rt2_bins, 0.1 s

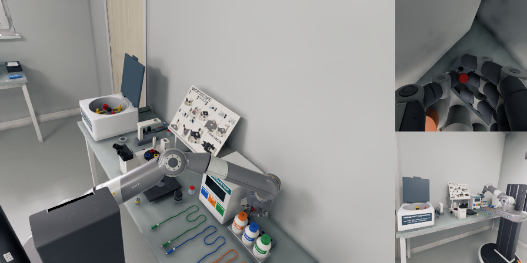R -175 -733 912, 23 -28 -93, -73 -68 2, 9, tips 0 -15 174, 30 8 175, 0 18 179, -30 10 175. Base. Camera -549 31 1844, 62 -55 -56, -59 -80 12

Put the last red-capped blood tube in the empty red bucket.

0 126 131 144 128 128 128 255 128 127 129 128 128 128 128 128 128 128 128 128 128 128 128
